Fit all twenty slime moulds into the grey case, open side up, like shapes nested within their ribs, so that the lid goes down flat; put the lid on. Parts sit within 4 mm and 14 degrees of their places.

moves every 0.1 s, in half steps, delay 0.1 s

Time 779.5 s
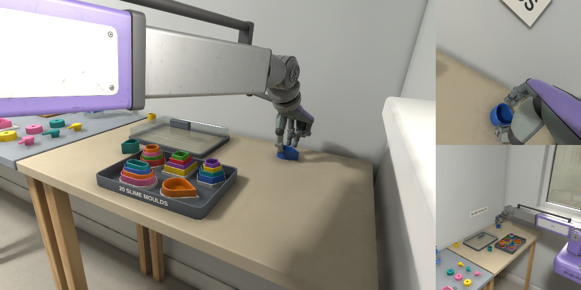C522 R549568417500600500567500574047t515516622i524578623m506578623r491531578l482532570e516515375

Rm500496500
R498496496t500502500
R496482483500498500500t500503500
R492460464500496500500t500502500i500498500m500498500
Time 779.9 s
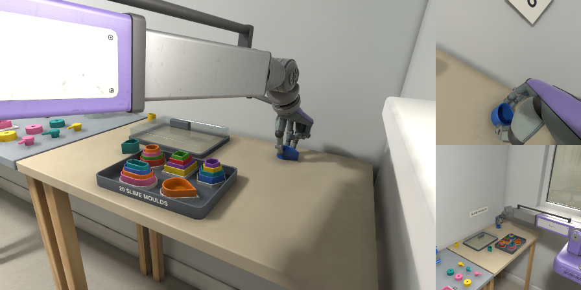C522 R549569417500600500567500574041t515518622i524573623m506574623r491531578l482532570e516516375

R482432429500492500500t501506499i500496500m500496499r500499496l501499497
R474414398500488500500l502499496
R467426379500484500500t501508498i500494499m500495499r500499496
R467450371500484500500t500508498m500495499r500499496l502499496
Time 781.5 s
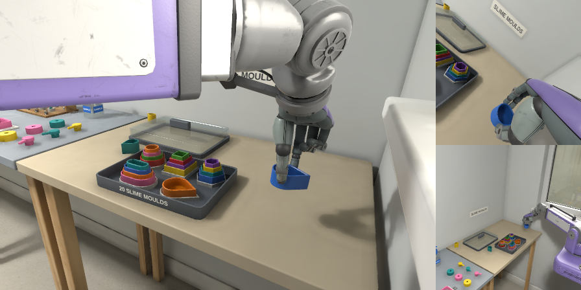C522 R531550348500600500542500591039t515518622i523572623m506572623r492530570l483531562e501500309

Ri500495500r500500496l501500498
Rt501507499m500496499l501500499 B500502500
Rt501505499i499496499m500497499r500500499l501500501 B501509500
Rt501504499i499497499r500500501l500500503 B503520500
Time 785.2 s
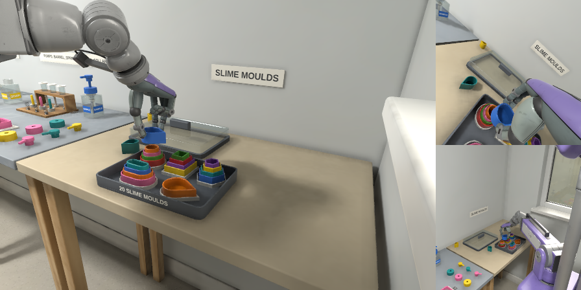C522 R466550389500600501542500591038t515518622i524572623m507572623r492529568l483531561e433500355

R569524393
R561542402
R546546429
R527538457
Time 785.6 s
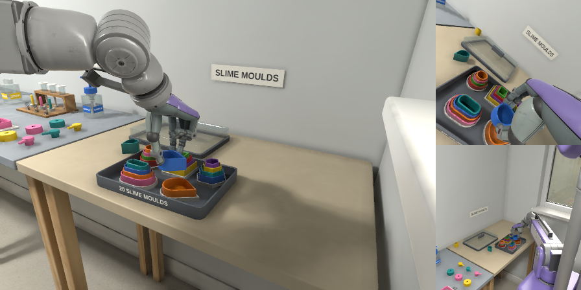C522 R480557368500600501542499591038t515518622i524572623m507572623r492529568l483531561e446504337

R512520484
R502508494
hold
hold
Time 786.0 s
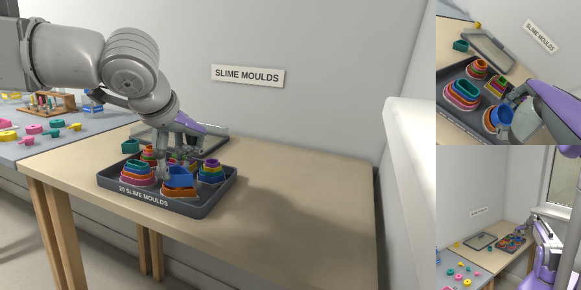C522 R482561364500600500542500591038t515518622i524572623m507572623r492529568l483531561e450509333

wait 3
R499498502
R497498503
hold
hold
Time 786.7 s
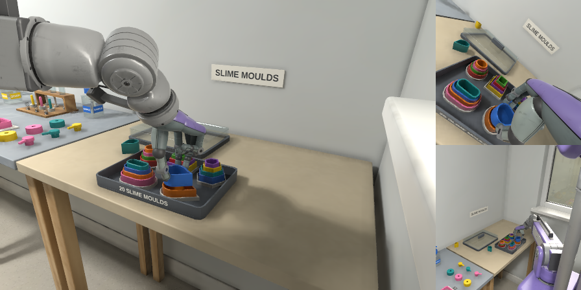C522 R482560365500600500542500591038t515518622i524572623m507572623r492529568l483531561e449508333

hold
R500502500501504498500
R502504501500508497500
R502514501
R500522500500504500500t501505500i499497500m500498500r500500499
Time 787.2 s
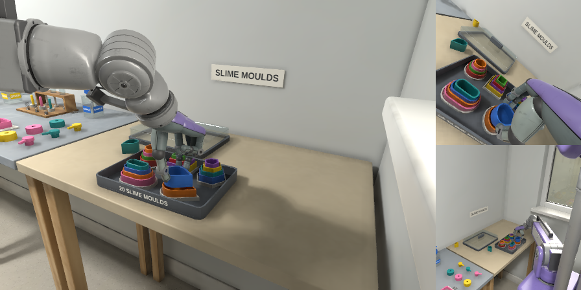C522 R482561365501600500545499589038t515518622i524572623m507572623r492529568l483531561e448509334

R498522499t500502500i500499500m500499500l501500500
R498516499t500499500i500501500m500501500r499500500l499500500
R498510499r499500500l500500501
Rt500499500i500501500m500501500r499500500l501500500
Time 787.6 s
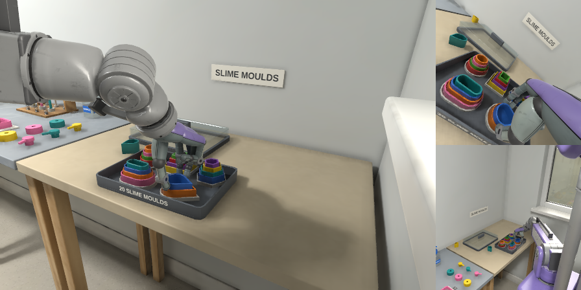C522 R482566365501600500546499589040t515517622i524573623m507573623r491529568l482531561e448513334

R498502499t500499500i500501500m500501500r501500500l501500500
Rt500497500i500503500m500503500
Rt500496500i500505500m500505500
Rt500498500i500505500
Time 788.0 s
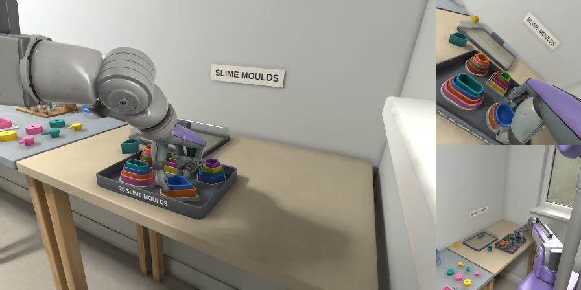C522 R482566364501600500546499589045t515515622i524575623m507575623r492529569l482530561e448513334

Rm500503500r499500501l500500502
R499488502t500502500i500503500m500502500r499500503l500500504
R499472502i500501500r499500505l501500505
R498460511500510500500t500503500i500499500m500499500r500502508l500502508
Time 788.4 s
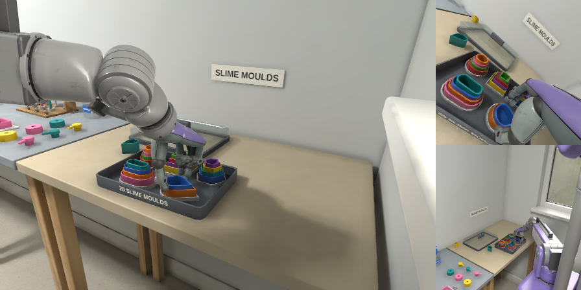C522 R482565365501600500546499589050t515515622i524580623m507579623r492529571l482530563e448513334

R495454530499526502500i500499500m500499500r500502506
R487464558499546502500
R474482586500568500500t500499500i500503500
R460496605500582500500t500504499i499501499m500497499r500500498l501500500
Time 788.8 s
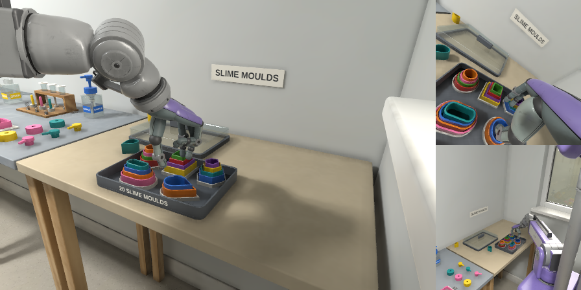C522 R481557373499600499566501575047t515517622i524579623m507578623r491531578l482532570e443506340

R445498613500588500500t499500500i500503500m499500500r500500499l500500501
R434498610501588498500t499500500i500498500m500501500
R421498606501592498500t500499500
R412498601500594497500
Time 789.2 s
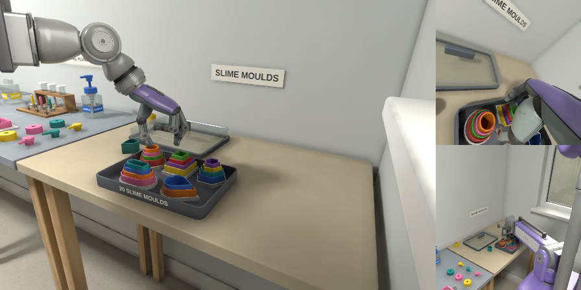C522 R468557395499600500597501522047t515517622i524580623m506578623r492532578l482532570e425505367

R408496592500596497500
R409500578501590498500
R425512557500574500500
R445522537500554503500
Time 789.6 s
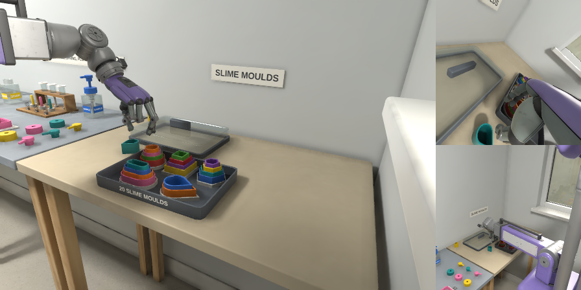C522 R450557414501600501591499459046t515517622i524579623m507578623r492532578l481532570e409506398

R469528518500530503500
R488526505499514504500
hold
hold
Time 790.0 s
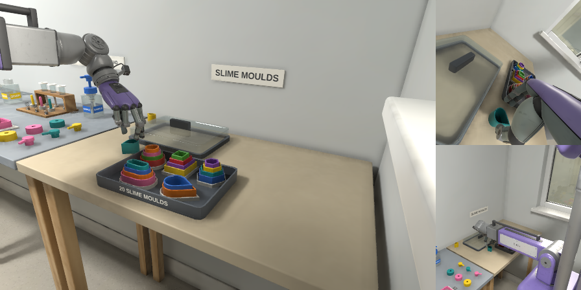C522 R444562417501600500581499442046t515517622i524579623m507578623r492532578l481532570e405510410

hold
hold
hold
R503500497
hold
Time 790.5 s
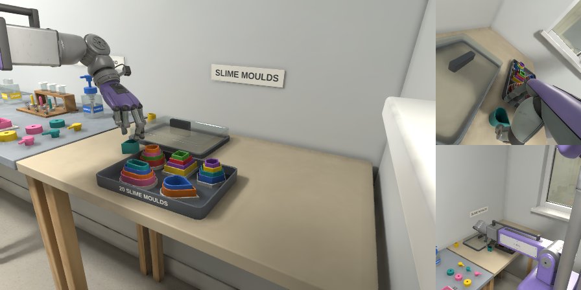C522 R444562417500600500581500442046t515517622i524579623m507578623r492532578l481532570e406510410

hold
hold
R500508497
R500518497i500499500m500498500
R500522497t500504500i500496500m500495500
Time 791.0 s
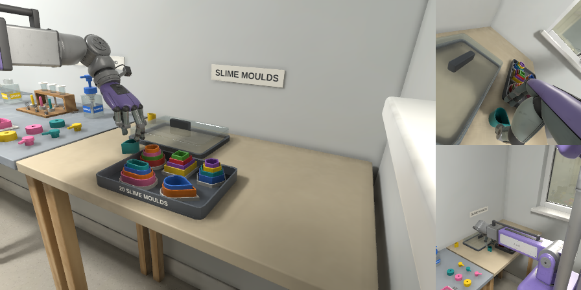C522 R444563417500600500581500442046t515517622i524579623m507578623r492532578l481532570e406511410

R498520499t500507500i500495500
R498514499t500504500i500494500m500495500
Rt500503500i500493500m500495500
R501502498t500503500m500495500
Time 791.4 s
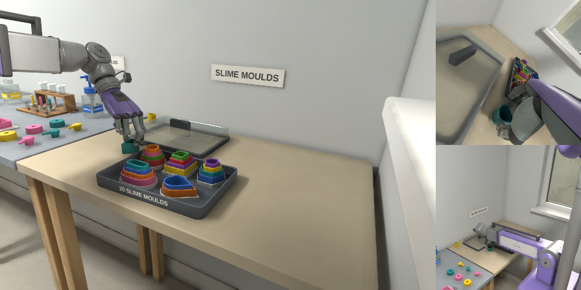C522 R444567417500600500581500442036t515522622i524574623m507573623r492532578l481532570e406514410

Rm500497500
Rt500499500i500498500m499500500
R501496498t501504499i499496499m500498499r500499499l501500499
R511482494501490498500t501507498i499495499m500497499r500499496l502499496
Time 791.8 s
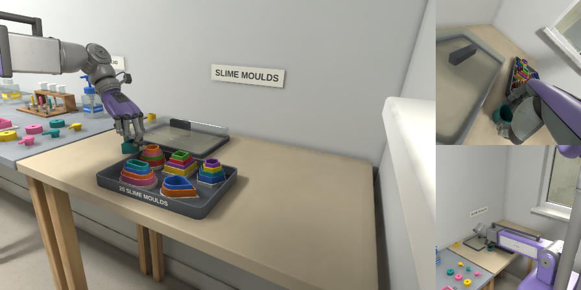C522 R444568417500600500581500442031t515523622i524569623m506569623r492532578l481532570e406514410

R523462486501476498500t501508498
R545434470500454500500i500495499m500497499r500499496l502499496
R565418456500434500500r500499496l502499496
R578430438500418500500r500499496l501500496
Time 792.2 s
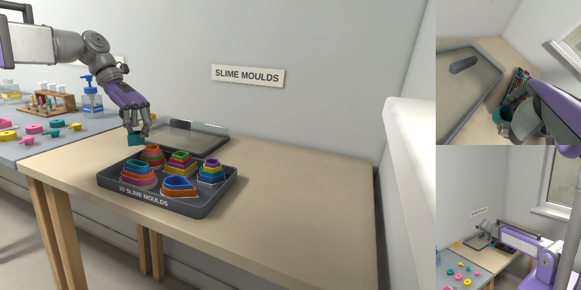C522 R451558413500600500592500462029t515524621i524568623m506568622r492530574l483531566e408508403

R584456424500408500500r500499496l501500497
R583480413503406500500r500499496l501500498
R578494403503406500500r500499496l501500498
R572498395503404497500
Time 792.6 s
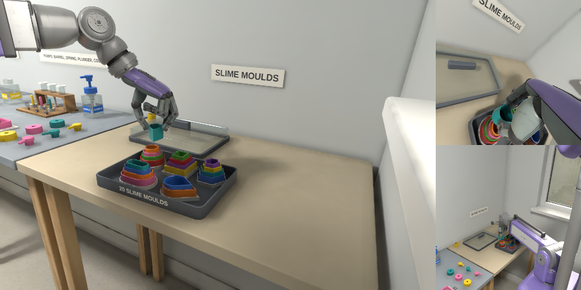C522 R467551397498600499597502526029t515524621i524568623m506568622r492529570l484530561e420500376

R563498393503406497500r500500496l500501499
R550498393503406497500
R539502399501410498500
R525514416501422498500
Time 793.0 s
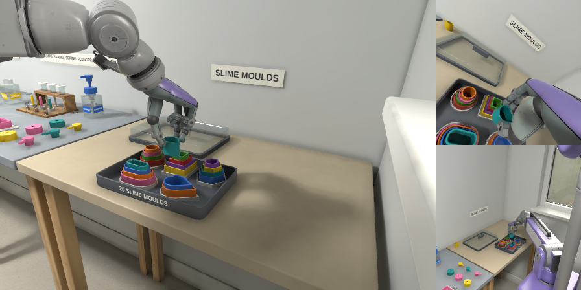C522 R479551376500600500560500580029t515524621i524568623m506568622r492529567l483531559e439500347

R515528436500440500500
R504534464500464500500r500500497l501500500
R500530484499482502500
R498518496497494500500
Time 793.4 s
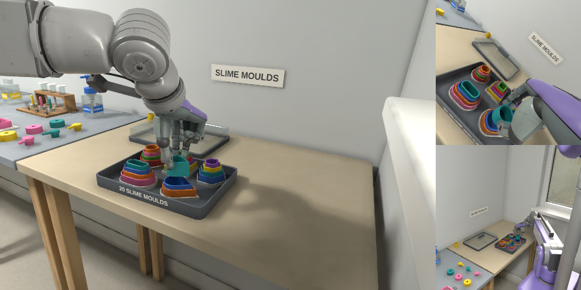C522 R482556365500600501527499596029t515524621i524568623m506568622r492529566l483531559e453504333

hold
hold
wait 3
R499498502
hold
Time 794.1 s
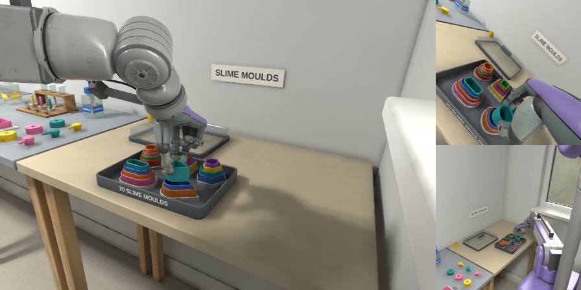C522 R482558364500600500525500597029t515524621i524568623m506568622r492529566l483531558e454506333

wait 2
R497502500500502500500
R497508500498504499500
R497516500
R499522502t501506499i499497500r499500499
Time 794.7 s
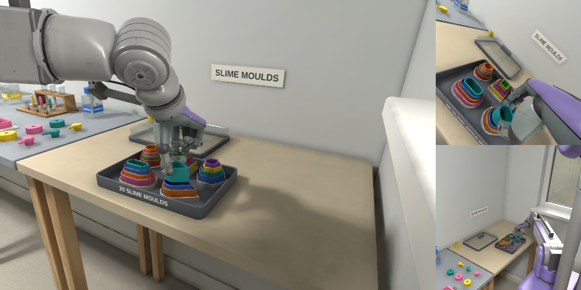C522 R482558364500600499527500596029t515524621i524568623m506568622r492529566l483531558e453507333

R500524500t500502500i500499500m500499500r500500499
R500522500t500499500i500500499m500501500r501500500l501500500
R500514500i500501500r501500500l501500500
R500506500t500499500i500501500m500501500r499500500l500500501
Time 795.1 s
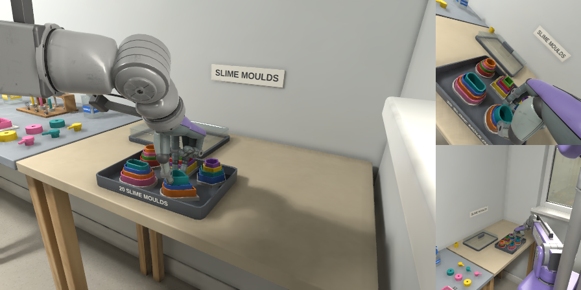C522 R482563365501600499527501596031t515523622i524568623m506569622r493529566l483531558e453511333

Rt500499500i500501500m500501500r499500500l499500500
R498500499t500497500i500503500m500503500
Rm500503500
Rt500499500i500504500m500504500r500500503l500501504
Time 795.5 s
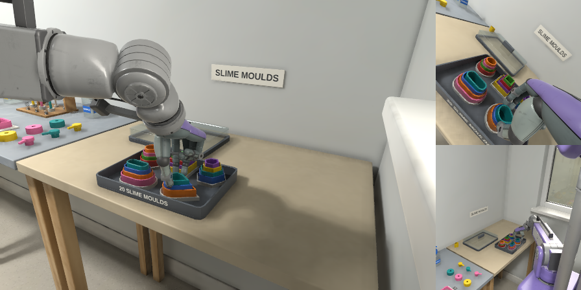C522 R482564364501600499527501596034t515521622i524570623m506570622r492529566l482531558e453511333

Ri500503500l500501508
R500490500m500502500r499502509l500500505
R500474500501500498500l500501507
R496462505t500501500m500500501r499502507l500500505
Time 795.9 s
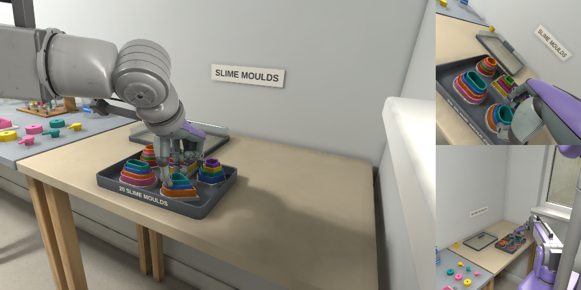C522 R482564364501600499527501596039t515520622i524574623m507574622r492529571l482531564e453511333

R494460513502500501500i500499500m500499500l500501506
R487472536l500501502
R478486568500502503500l500501502
R466496598
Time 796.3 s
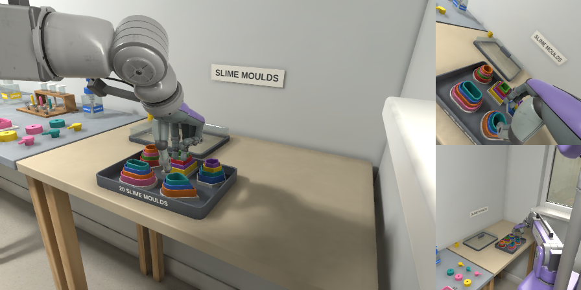C522 R481557368500600500527500596038t515521622i524574623m507574623r491531578l482532569e452505336

R459498615502502504500
R457498627503504503500
R457498629503504503500
R456500628502502504500
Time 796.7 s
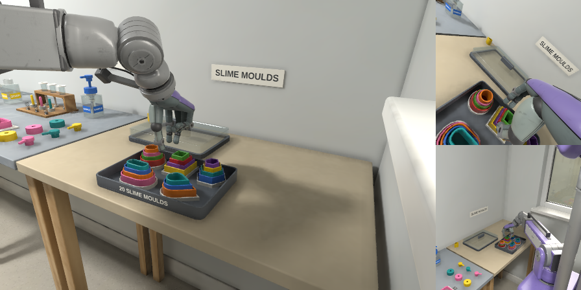C522 R473556391498600500529500596037t515521622i524574623m506574623r491531579l482532570e446505354

R454500630503502505500
R456498628505504504500
R454498630505504504500
R456498628
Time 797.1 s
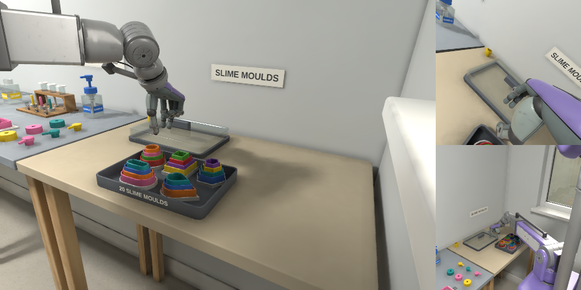C522 R464556417495600501531501595037t515521622i524574623m506574623r491531579l482532570e440505376

R457500629503502503500
R457500629503504505500
R457498629503504505500
R457498627
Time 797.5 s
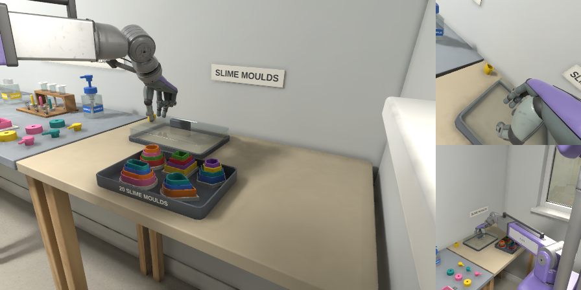C522 R455556444493600502533501594037t515521622i524574623m506574623r491531579l482532570e434505399

R456498628503502503500
R459502621505504504500
R464510609505504504500
R471518583
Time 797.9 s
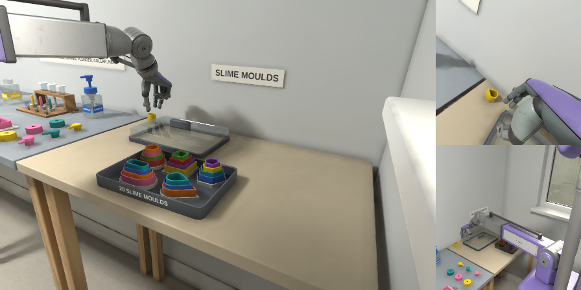C522 R446556471490599503535500594037t515521622i524574623m506574623r491531579l482532570e429506422

R482524551
R493520523502500501500
hold
hold
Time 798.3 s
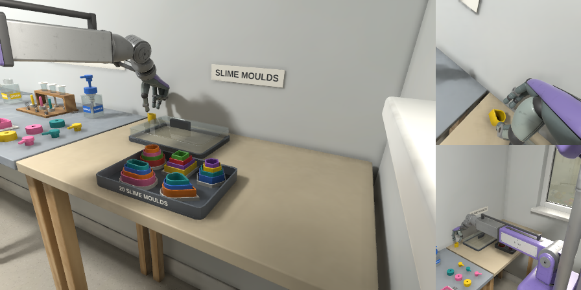C522 R442561483489599504536500593037t515521622i524574623m506574623r491531579l482532570e426510433

hold
R500498497
R500498497
R501498496
hold
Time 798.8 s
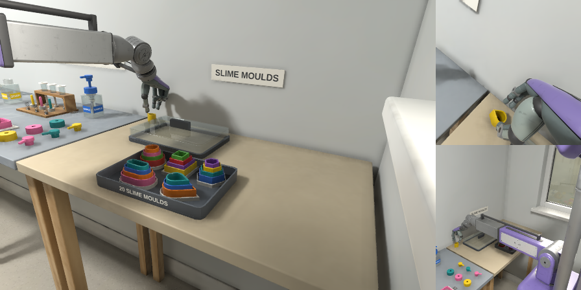C522 R442561483489599504536500593037t515521622i524574623m506574623r491531579l482532570e426510433

hold
hold
R498508499500502500500
R498520499t500501500i500499500m500499500
R498524499t500505500i500496500m500496500
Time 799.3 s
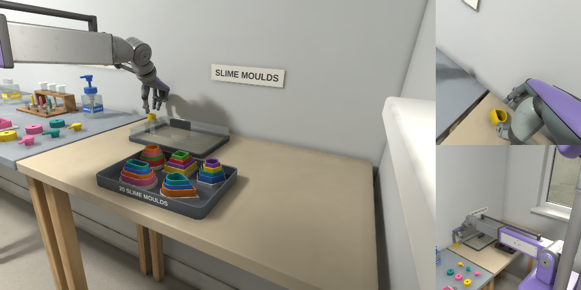C522 R442563483489599504536500593037t515521622i524573623m506574623r491531579l482532570e426511433

R500520497t500508500i500496500
R500512497t500504500i500495500m500496500
R500506497t500504500i500495500m500496500
Rt500503500i500495500m500496500
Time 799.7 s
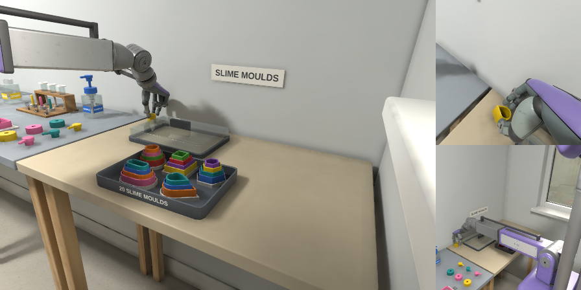C522 R441567483489599504537500593026t515527622i524568623m506569622r491531579l482532570e426514433

Rt500501500i500498500m500499500
Rt500504499i499498500m500499500r500500498l501500500
R500496497t501507498i499497499m500497499r500499496l501499496
R502480494500504500500
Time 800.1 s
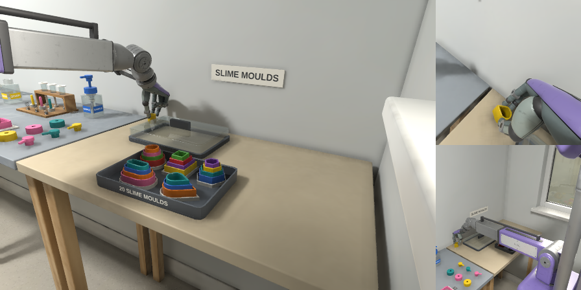C522 R441567483489599504537500593022t515529622i524566623m506567623r491531578l482532570e426515433

R505460485500508500500t501507498i499496499m500496499r500499496l501499496
R511436462500526500500r500499496l501500496
R519424435500546500500r500499496l501500496
R530438404500568500500r500499496l501500496
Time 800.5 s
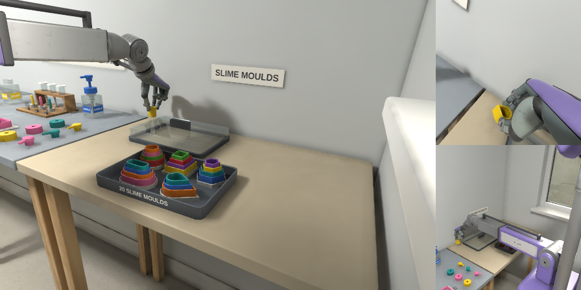C522 R443558478489599506548500588021t515530621i523565623m507566623r491530573l483531564e425508430

R538464380500584500500r500499496l501500497
R541484369500594500500i500496499r500499496l501500498
R543494365498598499500t500506498r500499496
R544498366498598499500
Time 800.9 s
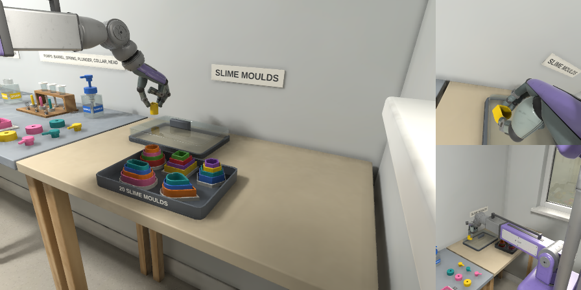C522 R451551454494599512589500545021t515530621i524565623m507566623r492529569l484531560e417501414

R544500363498598499500
R544500363498598499500
R544500366497600500500
R544500366497600500500
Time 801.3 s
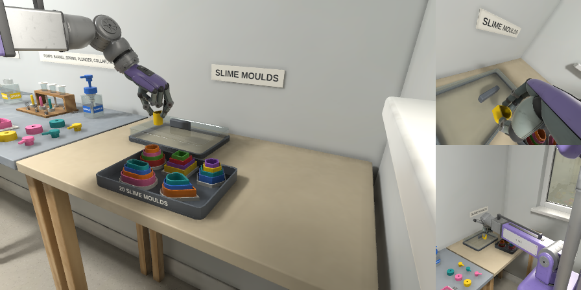C522 R460551427502599514597501477021t515530621i524565623m507566623r492528568l484531559e415501404

R544500366497598500500
R544500366497598500500
R544500366496598502500
R546500368496598502500
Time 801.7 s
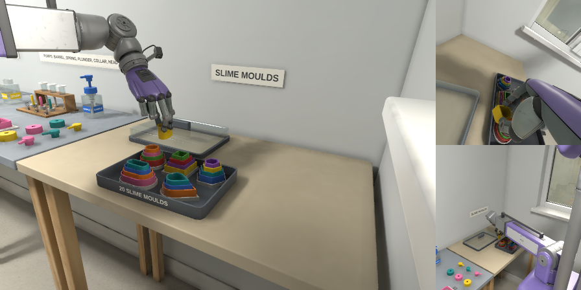C522 R470551399510599509560501420021t515530621i524565623m507566623r492528568l484531559e425501398

R544500369496596502500
R542504378497592500500
R537510389499584502500
R528516419499562502500
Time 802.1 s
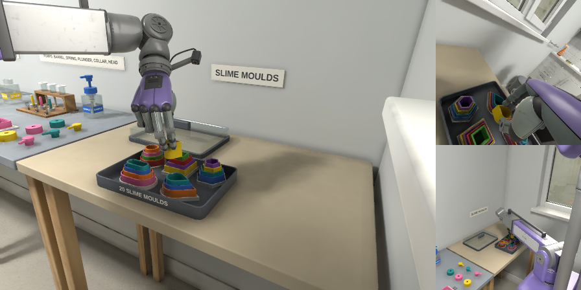C522 R479551373513599501498501400021t515530621i524565623m507566623r492528568l484531559e446501388

R517520446499538502500
R508514475497518500500
hold
R500500497499502502500
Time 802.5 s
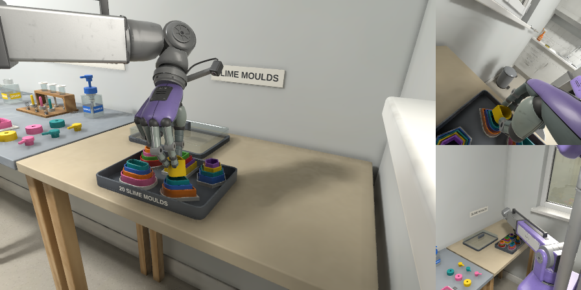C522 R482555364512599497473500404021t515530621i524565623m507566623r492528568l484531559e458504381

hold
hold
R499502502500502503500
R500506503500504506500
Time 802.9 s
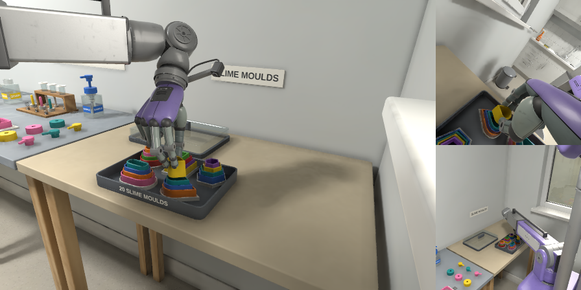C522 R482555364511599497473500404021t515530621i524565623m507566623r492528568l484531559e458504381

R502514501500504506500
R500524500t501505499i500498500
R498528499t500502500i500499500m500499500r500500499
R497528500t500499500i500500499m500501500r500500499
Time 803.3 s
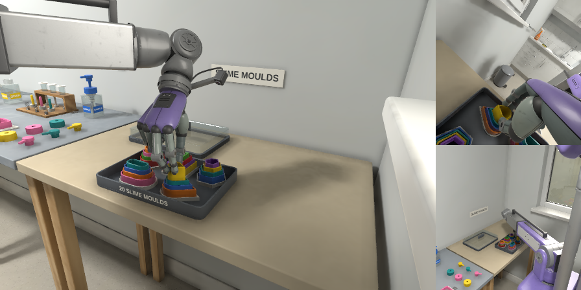C522 R482559364508600497470499404021t515529621i524565623m507566623r492528568l484531559e461507381

R498518499i500501500r499500500
R500508500t500499500m500501500r499500500
Rt500499500i500502500m500501500r500500499
Rt500498500i500502500m500503500r500500499
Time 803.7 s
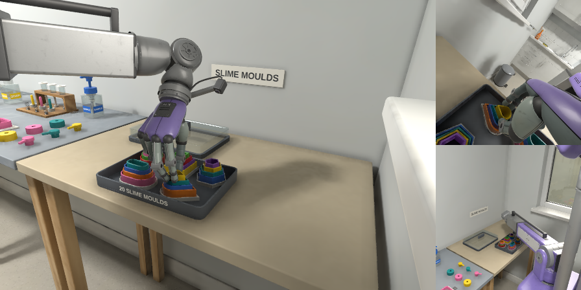C522 R482562364508600497471499404024t515528622i524566623m507567623r491528569l483531559e460511381

hold
R498500499t500498500i500502500r500501502l500500502
Rm500501500r500501503l499500502
Rt500498500i500502500m500501500l499501508
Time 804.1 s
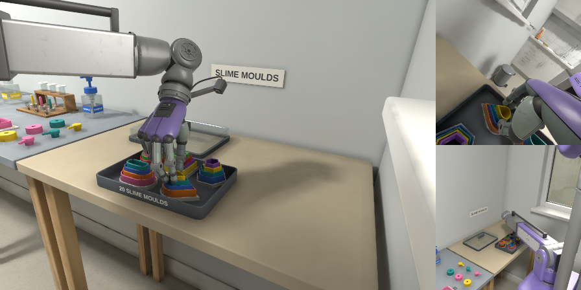C522 R482562364508600497471499404028t515526621i524569623m507570623r492529570l483531560e460511381

Rr500501503l499501506
R499498502r500501503
Rr500501503l500501502
Rr500501503l500501502
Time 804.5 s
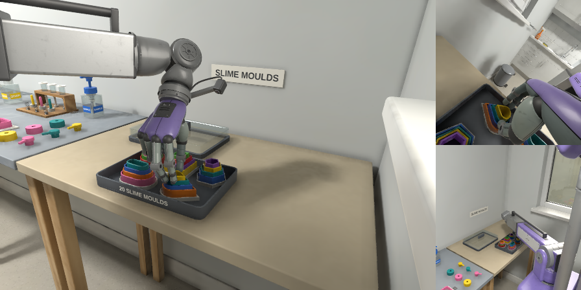C522 R482562364508600497471499404031t514524621i524570623m507571623r492530574l482532566e460511381

Rr500501503l500501502
Rl500500504
hold
R500490500
R499474502501496498500
R497462513503484500500t501502500i500499500m500498500
